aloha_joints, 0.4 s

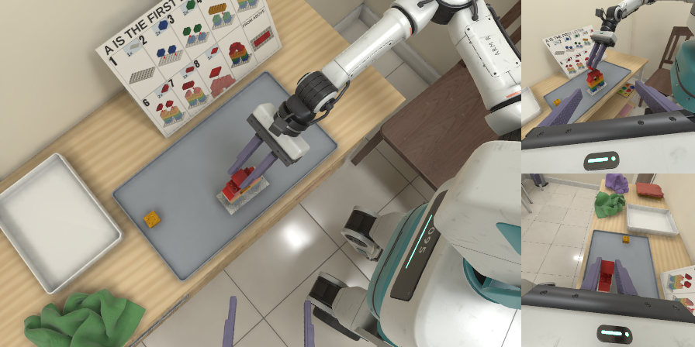R joints 96 40 -104 109 -88 31 -2, 492 21 170, 26 70 -67, 94 -35 0, 31. L joints -18 33 48 141 111 -90 145, 303 221 243, 41 -82 -41, -89 -46 2, 128. Torso joints 336. Camera 357 168 1029, 11 -20 -97, -86 -50 0
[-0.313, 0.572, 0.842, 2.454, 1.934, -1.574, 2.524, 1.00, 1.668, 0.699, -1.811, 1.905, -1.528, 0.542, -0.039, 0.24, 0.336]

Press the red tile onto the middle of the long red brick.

[-0.312, 0.572, 0.841, 2.453, 1.934, -1.574, 2.524, 1.00, 1.657, 0.695, -1.815, 1.899, -1.539, 0.533, -0.038, 0.00, 0.336]
